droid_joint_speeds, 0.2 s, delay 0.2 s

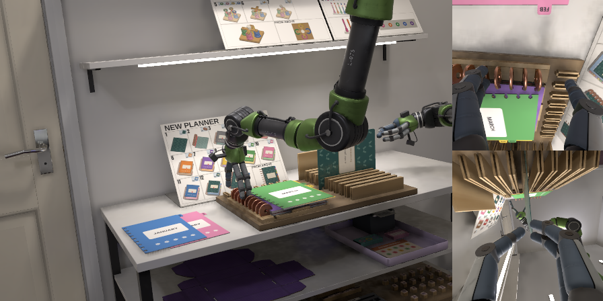R joints 29 7 76 -99 79 -13, 513 -202 945, -4 98 -21, -100 -4 1, 7, tips 0 -13 145, 12 12 147, -12 11 146. L joints 19 9 88 17 -60 153, 567 358 852, 0 1 -100, 100 -7 0, 126, tips 0 72 145, 12 -71 147, -12 -71 147. Torso joints 697. Base. Camera -796 1016 1295, 89 -41 -21, -43 -90 -8

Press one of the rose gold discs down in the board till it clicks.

[0.00, 0.00, 0.00, 0.00, 0.00, 0.00, 0.94, 0.000, 0.000, 0.000, 0.000, 0.000, 0.000, 0.000, 0.000, 0.000, -0.01, 0.04, -0.11, 0.03, 0.05, -0.03, 0.00, 0.000, 0.000, 0.000, 0.000, 0.000, 0.000, 0.000, 0.000, 0.000, 0.000, 0.000, 0.000, 0.00]
